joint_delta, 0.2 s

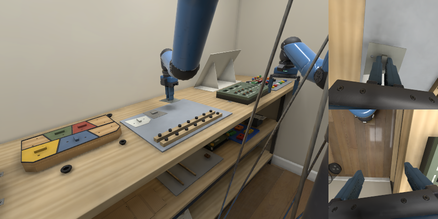R joints 20 9 103 0 -112 28, 457 -353 88, 0 0 -100, 74 67 0, 94. L joints -1 30 69 0 -99 121, 611 208 72, 0 0 -100, -87 -50 0, 12. Torso joints 778. Base. Camera -266 372 364, 92 -13 -38, -17 -98 -6

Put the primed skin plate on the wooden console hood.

R495495512498496504500 L505495510503497495488 B494511499
